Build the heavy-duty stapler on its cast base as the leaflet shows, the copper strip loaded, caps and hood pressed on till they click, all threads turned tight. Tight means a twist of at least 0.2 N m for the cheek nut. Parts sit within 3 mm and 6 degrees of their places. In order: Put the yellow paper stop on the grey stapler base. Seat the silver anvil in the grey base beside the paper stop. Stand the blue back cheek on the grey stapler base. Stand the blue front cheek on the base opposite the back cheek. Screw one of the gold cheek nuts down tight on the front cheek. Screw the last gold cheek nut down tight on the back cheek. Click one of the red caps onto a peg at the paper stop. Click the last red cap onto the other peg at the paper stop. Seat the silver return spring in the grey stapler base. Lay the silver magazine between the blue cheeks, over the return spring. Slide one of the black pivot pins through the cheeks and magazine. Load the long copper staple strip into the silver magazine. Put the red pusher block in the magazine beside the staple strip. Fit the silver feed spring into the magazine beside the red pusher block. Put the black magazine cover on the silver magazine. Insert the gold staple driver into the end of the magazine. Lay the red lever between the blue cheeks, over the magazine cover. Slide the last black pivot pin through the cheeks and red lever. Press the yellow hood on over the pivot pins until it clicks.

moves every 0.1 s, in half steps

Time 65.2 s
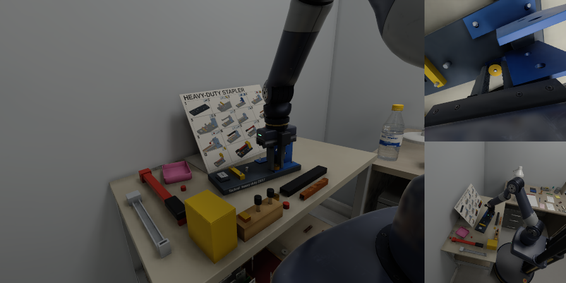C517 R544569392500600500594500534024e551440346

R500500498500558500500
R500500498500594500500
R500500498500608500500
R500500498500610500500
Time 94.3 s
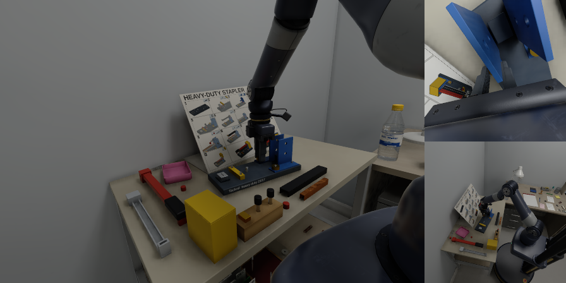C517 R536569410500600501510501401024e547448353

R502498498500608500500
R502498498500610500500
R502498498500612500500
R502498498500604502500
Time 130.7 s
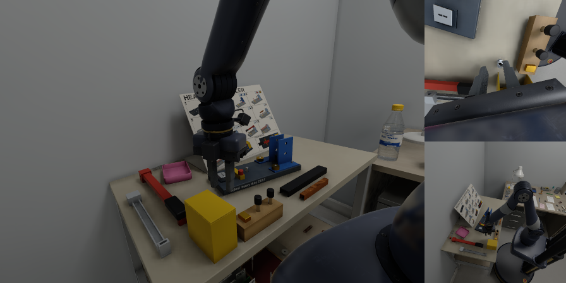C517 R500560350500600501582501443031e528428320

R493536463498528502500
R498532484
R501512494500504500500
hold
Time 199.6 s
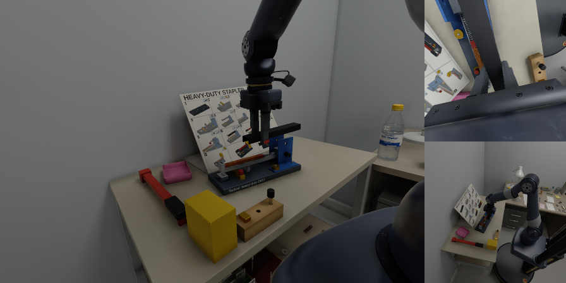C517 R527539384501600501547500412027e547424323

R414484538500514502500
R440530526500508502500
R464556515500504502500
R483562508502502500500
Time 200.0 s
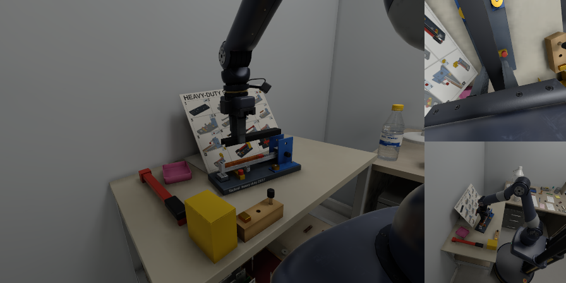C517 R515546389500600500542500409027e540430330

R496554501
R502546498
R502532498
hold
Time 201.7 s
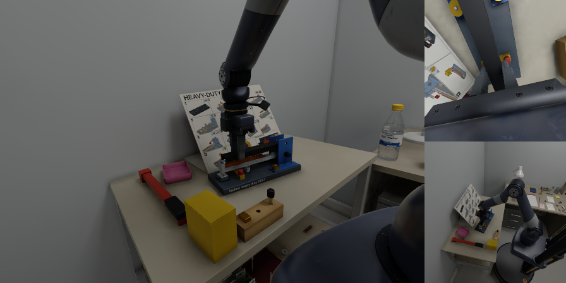C517 R515556389500600501542501409027e537435337

R500508498
R502508498
R502508498
R502510498
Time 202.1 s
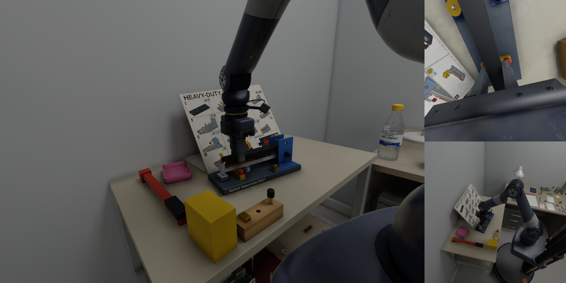C517 R515558389500600501542501409027e536436338

R502510498
R502508500
R502508500
R502508498
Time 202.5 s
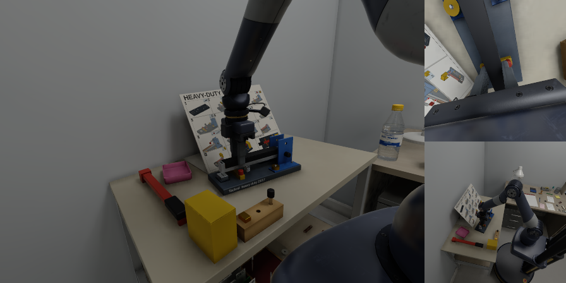C517 R515561389500600501542501409027e536437339

R500508498
R500506498
hold
hold
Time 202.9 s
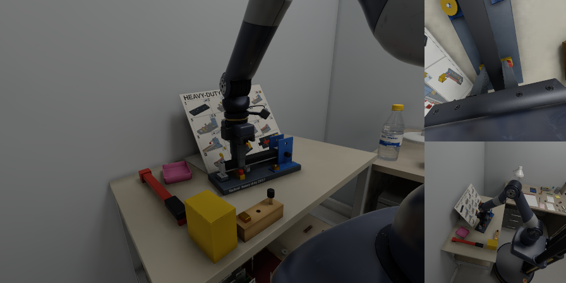C517 R515562389500600501542501409027e535438340

R502500498500500500510
R502500500500500500508
hold
hold
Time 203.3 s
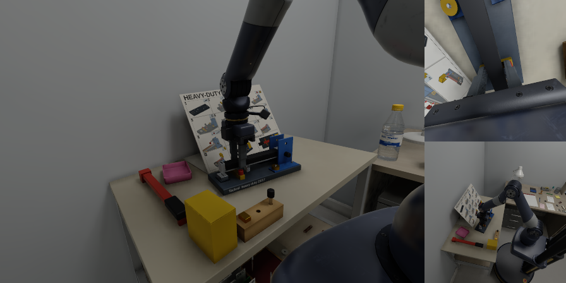C517 R515563389500600501542501409035e535438340

R500492498
R501468496
R500448486500498500500
R499452449500496500500
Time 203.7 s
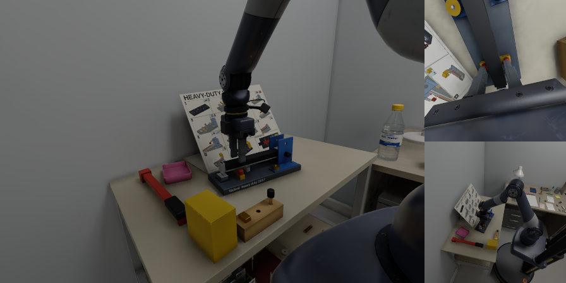C517 R515558389500600501542501409035e537435336

R495468410500492500500
R492486386500488500500
R493498376500488500500
R494504372500488500500
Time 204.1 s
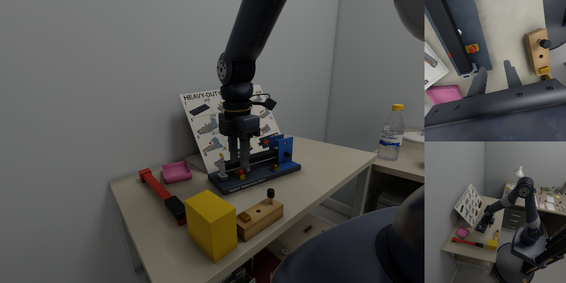C517 R513553365500600501549501413035e537426322

R493506376498488500500
R493508378498490500500
R493512392498490502500
R496526429
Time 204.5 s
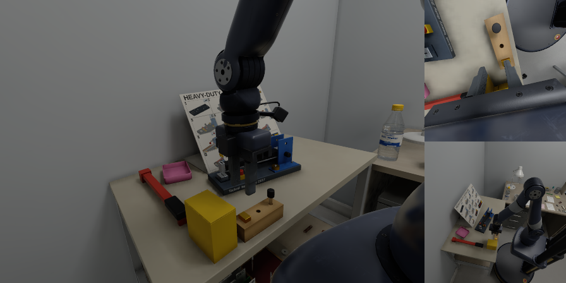C517 R511555339500600501556501417035e536421310

R499536467500498500500
R499526490
hold
hold
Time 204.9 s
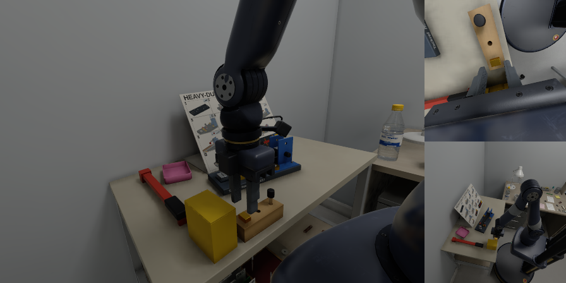C517 R511560335500600501557501418035e532423312

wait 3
R502500500
hold
R500500502
hold
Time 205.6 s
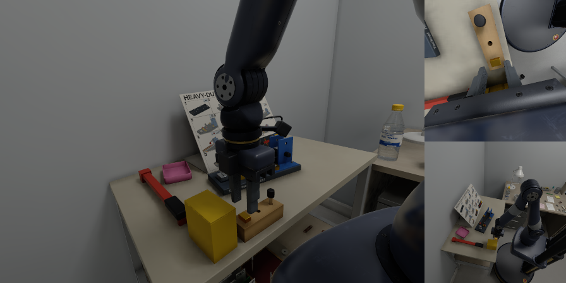C517 R511560335500600501557501418035e531423312

R502500500
hold
R502510498
R503526496
R502532498
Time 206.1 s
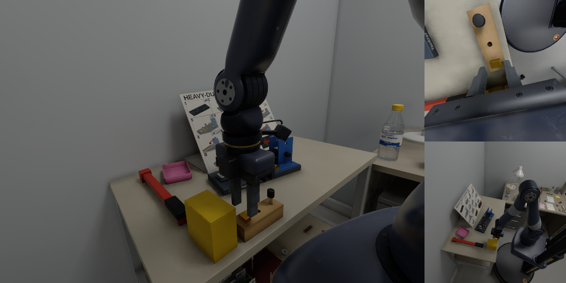C517 R511562335500600501557501418035e529425315

R502532500
R502522500
R502510498500500500465
R502500498
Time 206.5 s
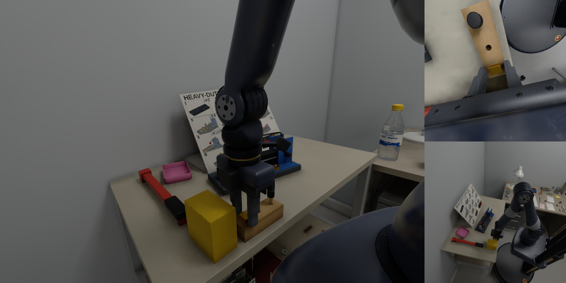C517 R511568335500600501557501418034e526428319

hold
hold
hold
R500482500
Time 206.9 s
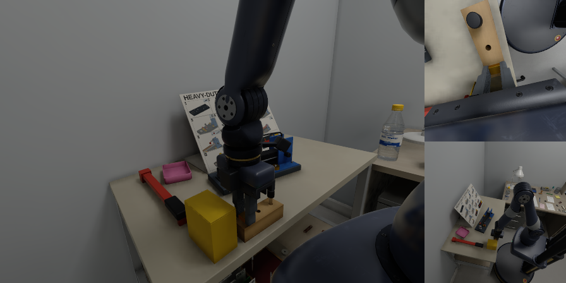C517 R511568335500600501557501418021e526428318

R500456500
R497436518500502502500
R494426546500506502500
R487430579500508500500
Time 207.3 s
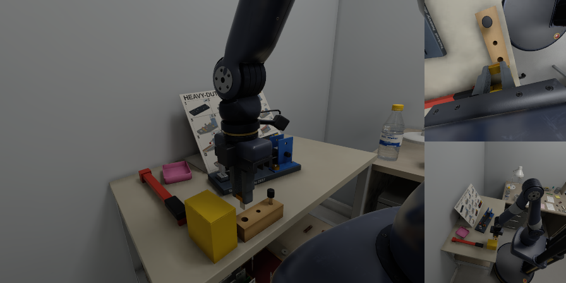C517 R510555339499600501555501416021e535421311

R481446604500510498500
R479462616500512500500
R479470622500512500500
R479480620500512500500
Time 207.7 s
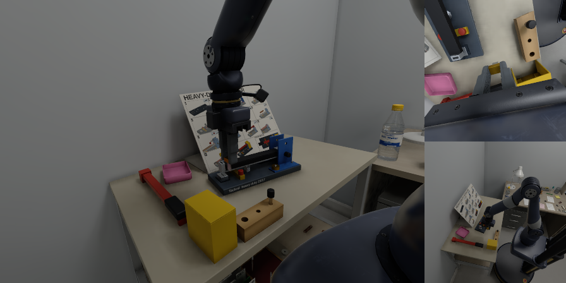C517 R506546360500600500549500413021e536424317

R479488616502512500500
R484506587502510500500
R491528547
R498530516
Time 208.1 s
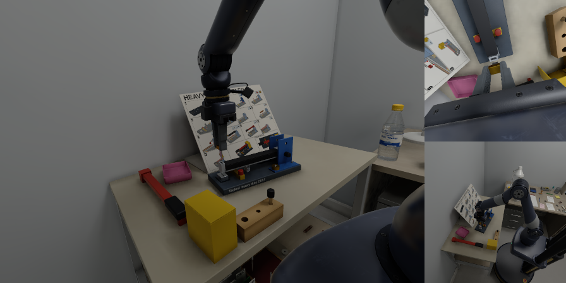C517 R502547382500600500542500409021e533431329

R502514502
hold
hold
hold
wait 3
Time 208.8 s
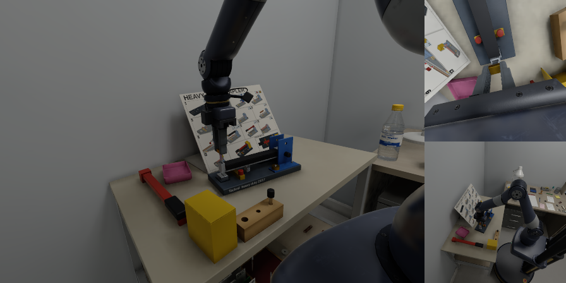C517 R502549383500600501542501409021e532432330

R500498498
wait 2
R502498498
R502502498
R502506498
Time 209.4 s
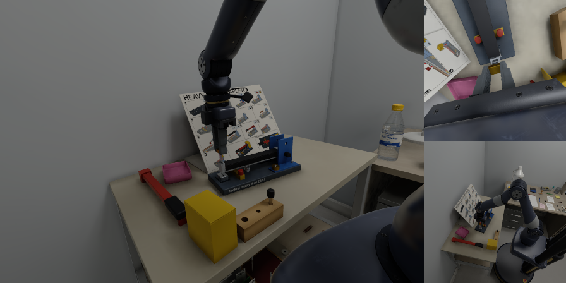C517 R502549383500600501542501409021e532432330

R502508500
R502508500
R502508500
R502510498
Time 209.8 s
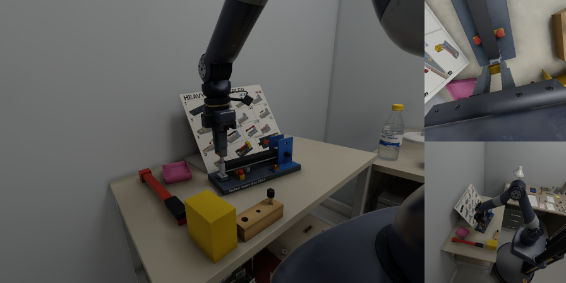C517 R502551383500600501542501409021e532433331

R502510498
R502508498
R502508498
R502508498
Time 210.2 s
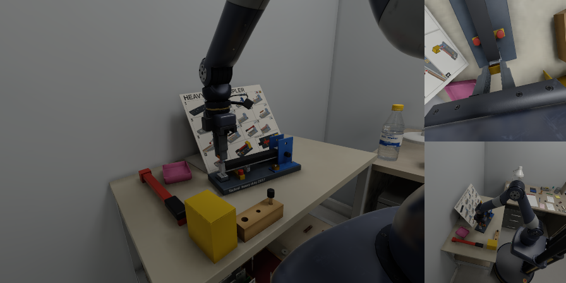C517 R502554383500600501542501409021e531434332

R502508500
R500510500
R500510498
R502508498
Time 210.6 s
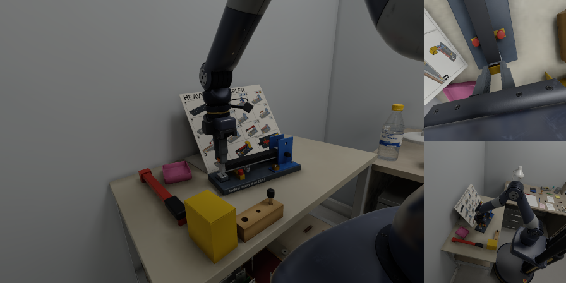C517 R502556383500600501542501409021e530435333

R502506498
hold
hold
hold
hold
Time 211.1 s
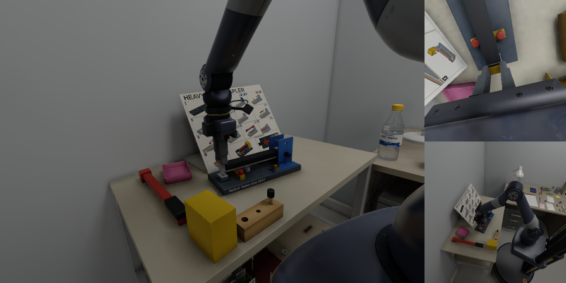C517 R502557383500600501542501409021e530436334

R502498498500502500510
R502498500500502500508
hold
hold
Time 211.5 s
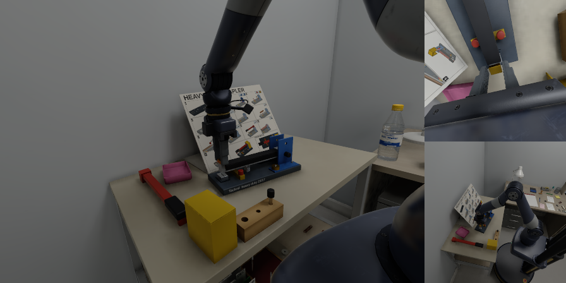C517 R502557383500600501541501409029e530436334

R500486498500498500500
R498462498500496500500
R487456494500482500508
R467470489500460500500
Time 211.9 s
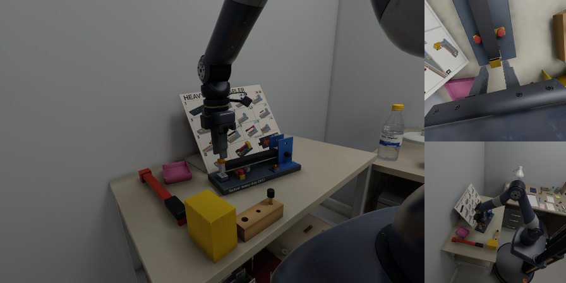C517 R501552383500600501544501410030e531433331

R452488485500444500500
R446500482500436500500
R444506484500436500500
R446508484500436500500
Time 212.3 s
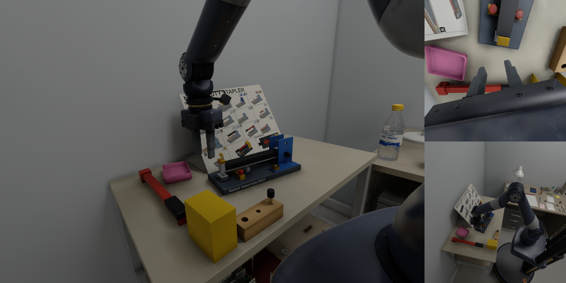C517 R489550379500600501581500441037e525434329

R446510484500436500500
R446510482500436502500
R446510482500436502500
R448510485500436500500
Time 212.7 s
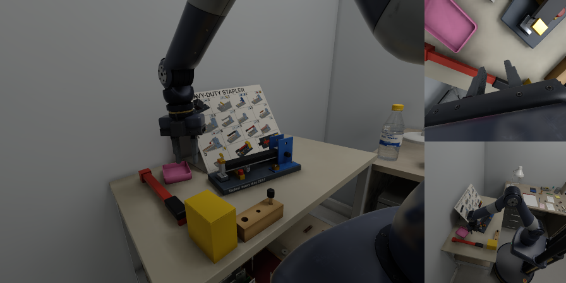C517 R478552376500600501598500480037e518438328

R446510484500436500500
R446510484500436500500
R448510483500438500500
R450514485500438500500
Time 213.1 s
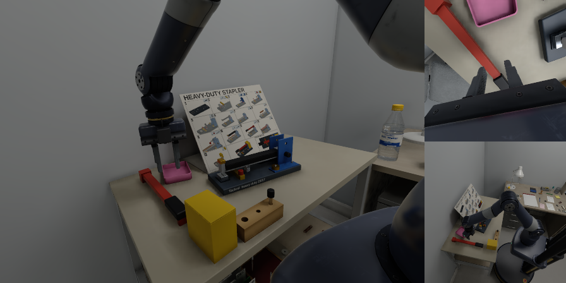C517 R466555373500600501596499529037e511442328

R459522488500450502500
R477534493500472502500
R492532497500488500500
R500516498
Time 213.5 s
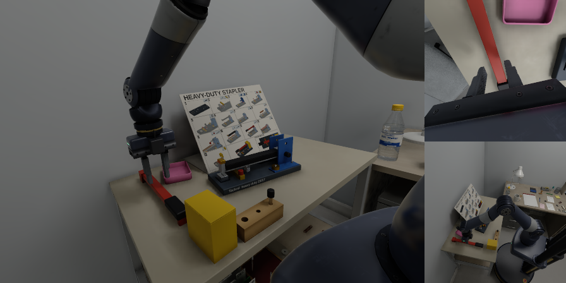C517 R458562371500600501582499557037e506448329

hold
R502498498
hold
R502506500
R504522501
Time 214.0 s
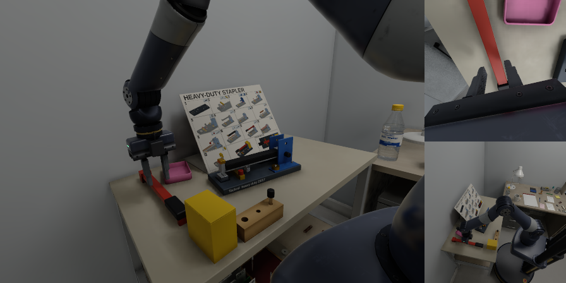C517 R458563371500600501582499557037e505448329

R504532501
R502532500
R502530500
R502528500
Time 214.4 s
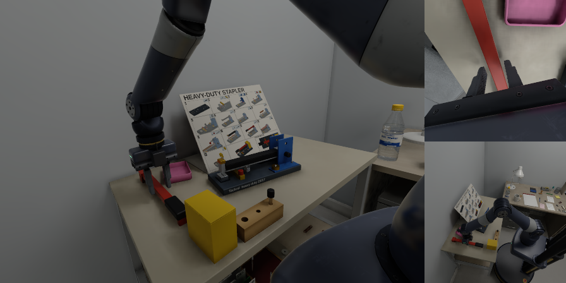C517 R458570371500600501582499557037e503452331

R502520498
R502508498
R502498498500498502463
hold
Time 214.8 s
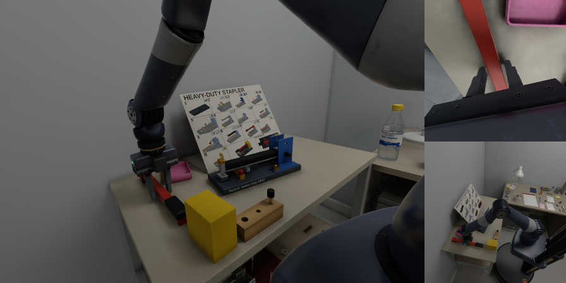C517 R458573371500600501582499557037e502454332

R502498500500500500500
hold
hold
hold
R502482498
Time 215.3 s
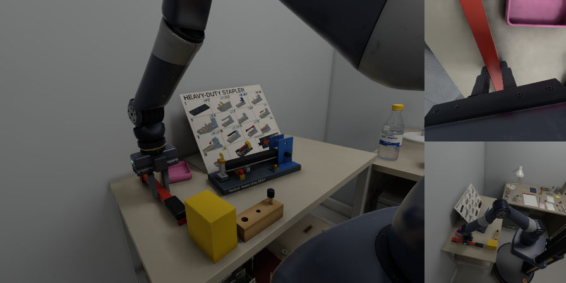C517 R458573371500600500582500558023e502454332

R504454499
R512424498500508500500
R527404496500518500500
R547402495500532500500
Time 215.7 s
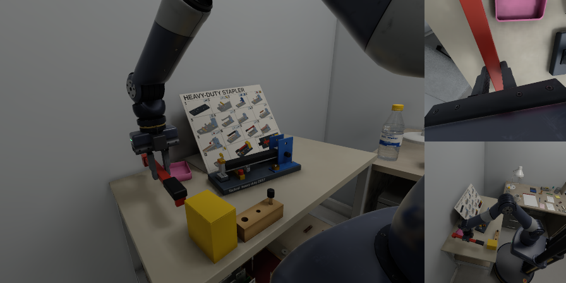C517 R462556370500600501587500550023e508445328

R574412492500550500500
R592434491500562500500
R602454490500568500500
R602470494500570500500
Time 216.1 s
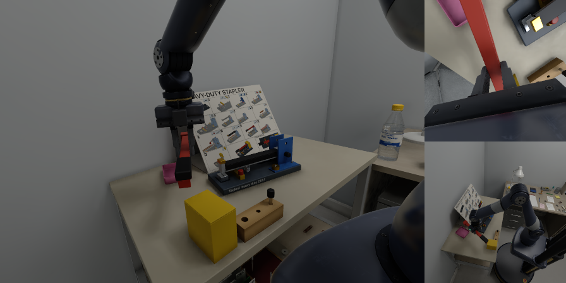C517 R482544369500600501600500504023e523431322

R601474500500572500500
R595478513500572500500
R589480527500570500500
R585482542498570500500
